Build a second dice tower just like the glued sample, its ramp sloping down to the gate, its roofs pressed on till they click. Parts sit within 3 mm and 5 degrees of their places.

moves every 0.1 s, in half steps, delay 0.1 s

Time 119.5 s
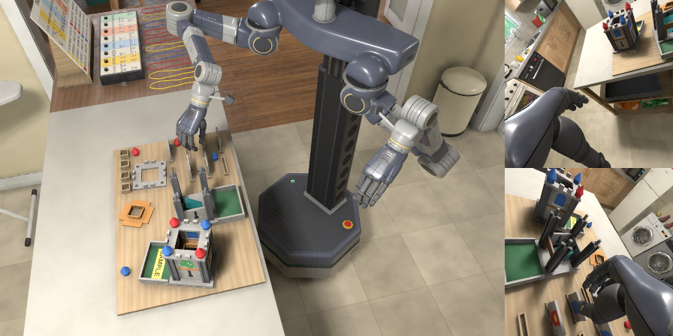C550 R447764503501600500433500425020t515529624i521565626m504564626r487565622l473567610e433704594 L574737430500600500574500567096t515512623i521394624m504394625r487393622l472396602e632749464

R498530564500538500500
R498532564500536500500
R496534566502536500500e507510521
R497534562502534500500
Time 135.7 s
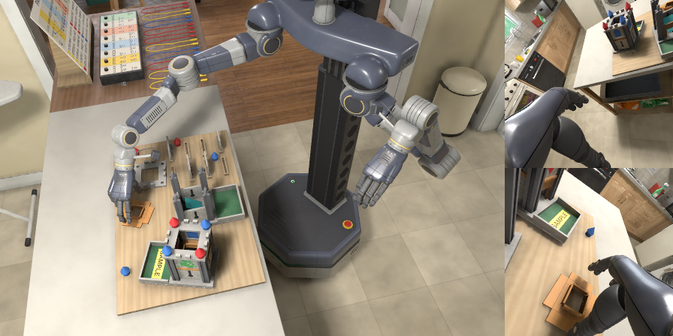C550 R394790457500600500482500402096t515488623i524606624m507607625r490540570l479538563e438728548 L574737430500600500574500567096t515512623i521394624m504394625r487393622l472396602e633750464

R501502504t500511501i500495501m500494500r500500496l500500497
R499510504500502500500i500489501m500488500
R499518504t500513501i500487501m500488500
R502526502t500511500i500489500m500488500
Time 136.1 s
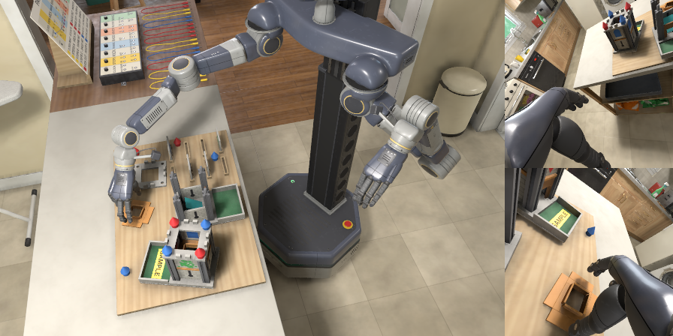C550 R394793457500600500481500402080t515500624i524594626m507596625r490540567l479539560e438729547 L574737430500600500574500567096t515512623i521394624m504394625r487393622l472396602e633750464

R502528502t500506500i500491500m500490500
R499522504t500505500i500497500m500495500
R499512504t500501500i500501500m499500500
Rt500506500i500499500m500499500r500501499l500500499
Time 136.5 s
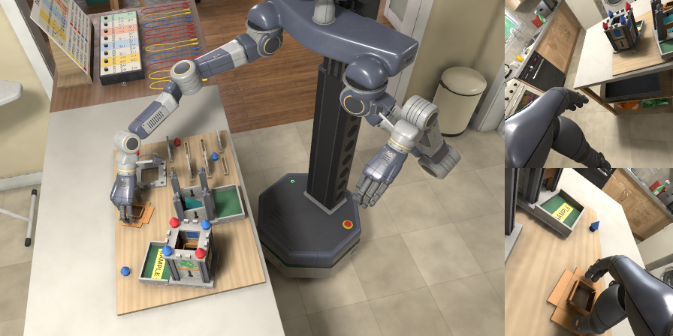C550 R394797457500600500481500402065t515507624i524587626m507587625r490540567l479539560e439732546 L574737430500600500574500567096t515512623i521394624m504394625r487393622l472396602e633750464

R504500503t500499500i500501500m500499500l500501500
Rt500504500i500498500m500497500l500500499
Rt500504500i500496500m500495500l501500500
Ri500496500m500495500
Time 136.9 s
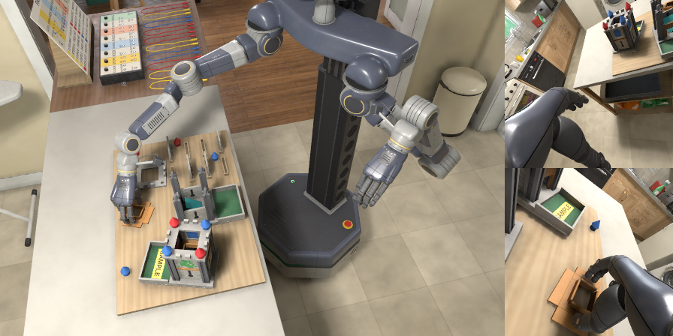C550 R394798457500600500481500402061t515510624i524587626m506586625r490541566l478539559e439732546 L574737430500600500574500567096t515512623i521394624m504394625r487393622l472396602e633750464

Rt500504500i500496500m500495500
Rt500504500i500496500m500495500
Ri500495500m500495500
Rt500503500i500495500m500495500
